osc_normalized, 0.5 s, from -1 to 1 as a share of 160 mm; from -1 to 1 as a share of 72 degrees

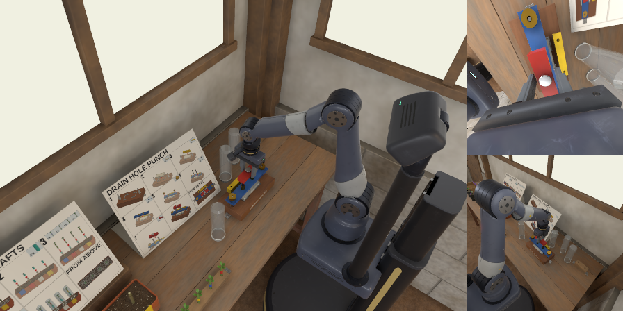R 454 75 152, 1 0 -100, 100 1 1, 40. Base. Camera -73 888 1267, 41 -55 -73, -79 -61 2

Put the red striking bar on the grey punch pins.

[-0.004, -0.049, 0.347, 0.000, 0.000, 0.000, -0.32, 0.000, 0.000, 0.000]
